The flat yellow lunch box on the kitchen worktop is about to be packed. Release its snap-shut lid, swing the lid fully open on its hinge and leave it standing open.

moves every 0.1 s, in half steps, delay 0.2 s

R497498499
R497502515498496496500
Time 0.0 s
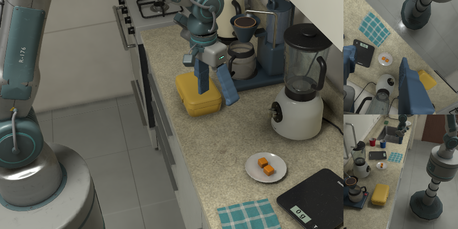C540 R509680482499600500435500576090e435567448

R495508541498490492500
R495514569497482486500
R494520588495476482500
R494526597494474481500
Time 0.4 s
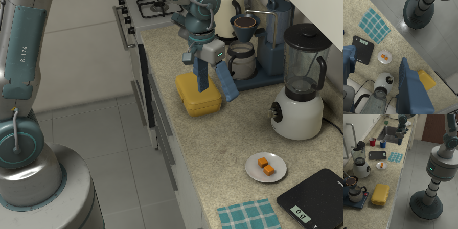C540 R509682488503600498431503573090e435567450

R496530600496474480500
R495532599497474481500
R496532596497474481500
R496536596496474480500
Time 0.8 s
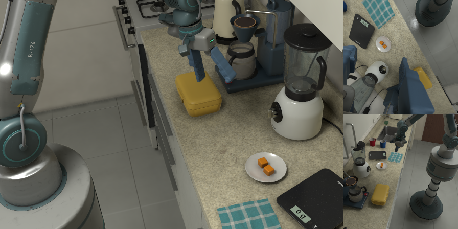C540 R509688509518598496420517558090e435570460

R496538596496474480500
R498540595496474480500
R499542594496472480500
R498544592498472480500
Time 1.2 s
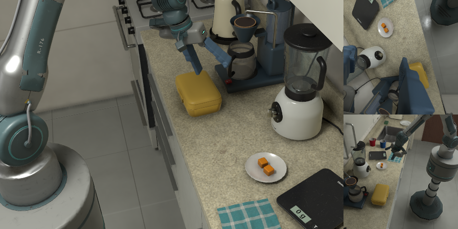C540 R508697530533594496414531540090e437576473

R498546592498474480500
R499548590496474480500
R501550589496474480500
R502554586496472480500
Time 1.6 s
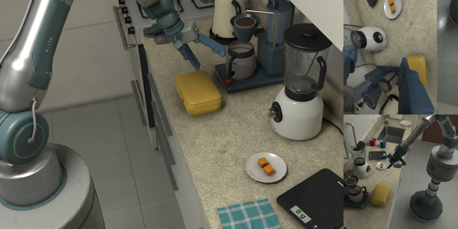C540 R508707551546589501413545521090e437586488

R503556585496472480500
R506558581496474480500
R508562578496474480500
R508564569497474481500
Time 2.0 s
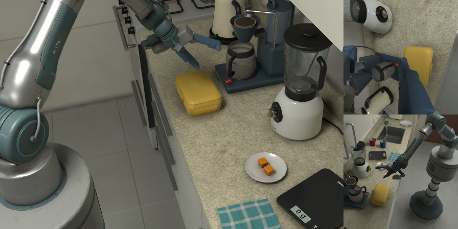C540 R508719571558581507418558502090e437599502

R511562558498476483500
R512554539498480485500
R514544522500486488500
R511526508501490493500
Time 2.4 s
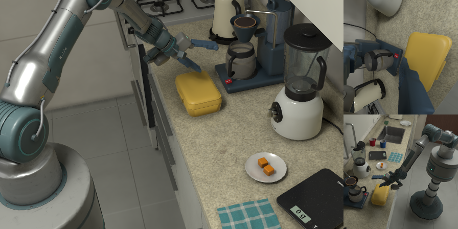C540 R510734585566574515428568485090e438616513

hold
hold
hold
hold
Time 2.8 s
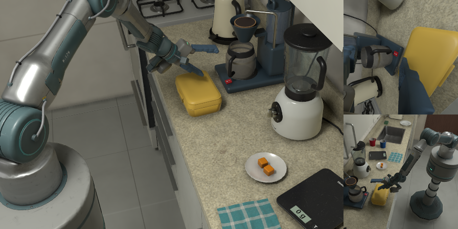C540 R511739588568571519432571481090e439622516

hold
hold
R501496493
R501494493
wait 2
R500498496
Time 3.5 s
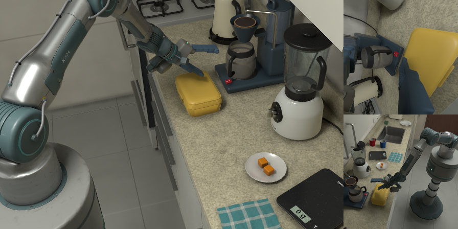C540 R511739587568571519432571481090e439622516

R500502496
R493528495
R486558496
R489560497
R495538496
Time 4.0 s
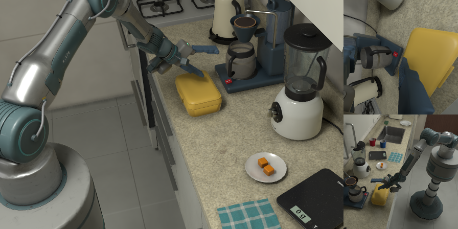C540 R511741587568571519432570481090e439624517

R489516492502502499500
R478506489
R470506487
R468504488
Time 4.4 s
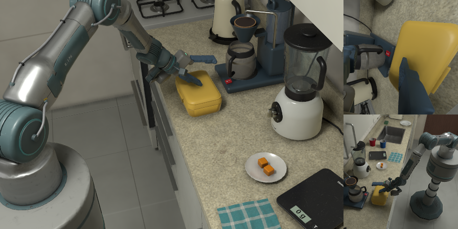C540 R509750587569570519432571482090e439630519

R476490490
R482476492
R474472489499500498500
R457478485502500495500
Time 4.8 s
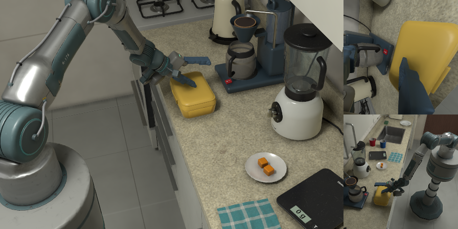C540 R504749585569570519432571482090e436627520

R436490478502500492500
R423494476502500487500
R418504475504500486500
R422516474504500486500
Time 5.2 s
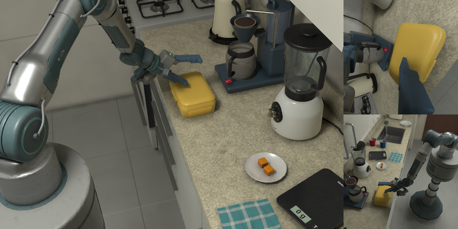C540 R495746583571568520435574482090e430622520

R436532478503500489500
R452544483501500490500
R474544489502502492500
R490536494502500495500
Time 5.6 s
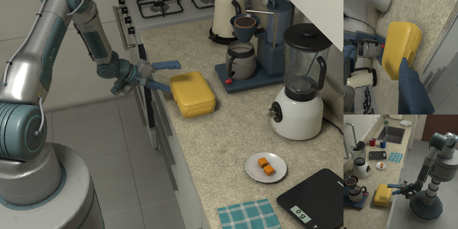C540 R478749578577560522442580484090e419624524

R498518496501500497500
hold
hold
hold
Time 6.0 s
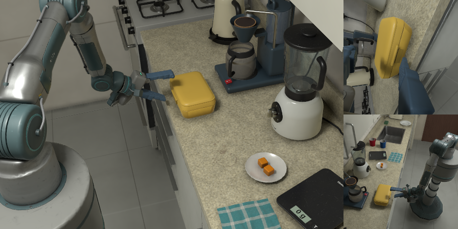C540 R475757577580556522446583485090e416632527

hold
R521524505
R540546510500498500500
R538540507
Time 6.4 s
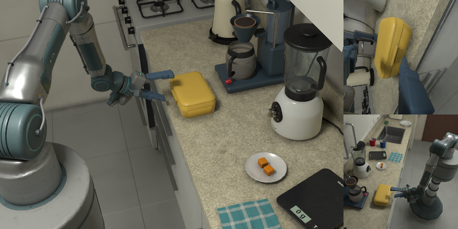C540 R475757577580556522446583485090e416632527

R521514505
R506500499
R504488498
R517440502
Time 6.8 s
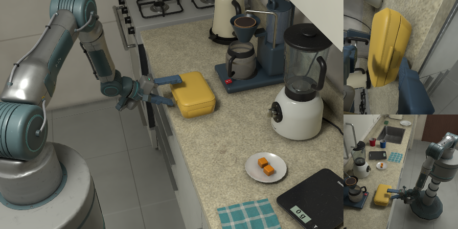C540 R482765580580556522446583485090e421640528

R533396507
R525416504
R510468497
hold
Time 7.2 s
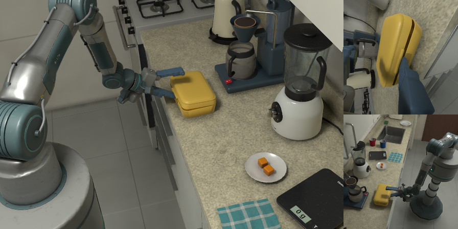C540 R485754581580556523446583484090e423631525

hold
hold
hold
R509468500502500499500
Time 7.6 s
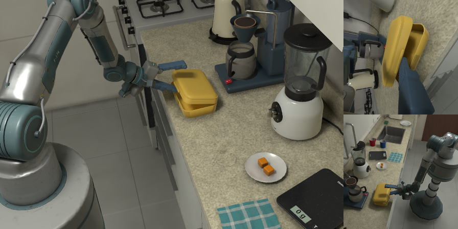C540 R486750581580556522446583484090e423628524

R522440502
R535428506
R543430508
R552434512
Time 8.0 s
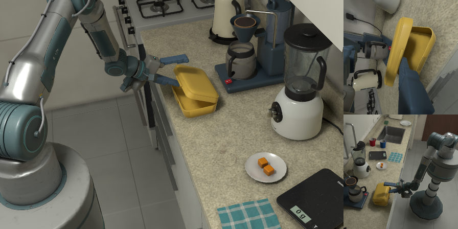C540 R489742581580556523446583485090e424624522

R558442514
R565452514
R569460517
R571470518
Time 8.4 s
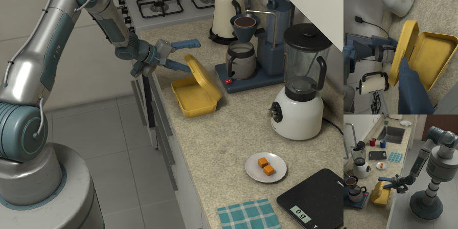C540 R501729585580556523446583485090e429616517

R570480516
R564488513
R554494511
R539498508
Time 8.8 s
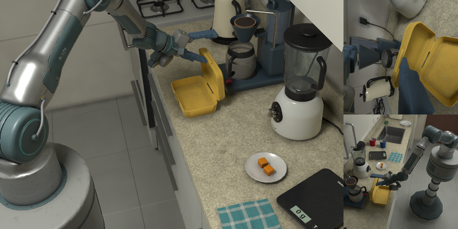C540 R517725589580556522446583485090e436617515

R523500505
R510498501
hold
R500496496
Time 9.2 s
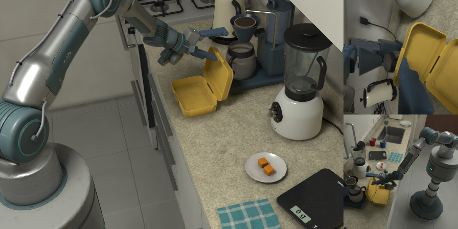C540 R524725592580556522446583485090e441622515

hold
R497494495
R484476491
R465454487501500502500
R449430482
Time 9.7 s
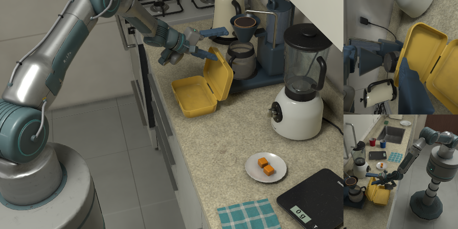C540 R524725591580556523446583485090e441622515

R441422480
R449430482
R463448486
R484472491
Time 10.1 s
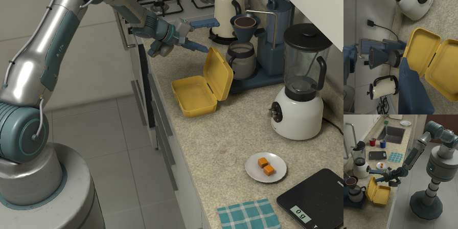C540 R515712589580556523446583485090e435608511

R495490496
hold
hold
hold
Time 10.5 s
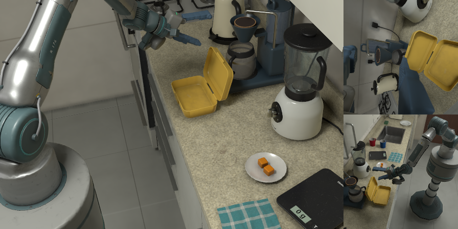C540 R510705587579556523446583485090e431603508

hold
hold
R498496496
hold
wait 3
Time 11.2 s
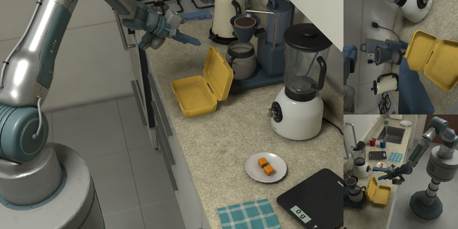C540 R509705587580556523446583485090e431603508

hold
hold
hold
hold
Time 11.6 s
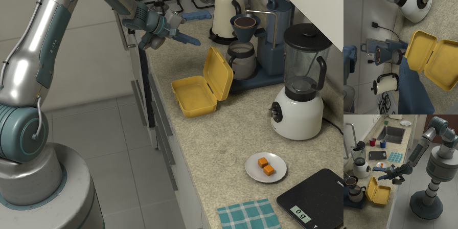C540 R509705587580556523446583485090e431603508

hold
hold
hold
hold
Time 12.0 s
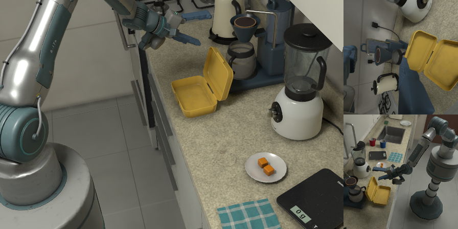C540 R509705587580556523446583485090e431603508

done
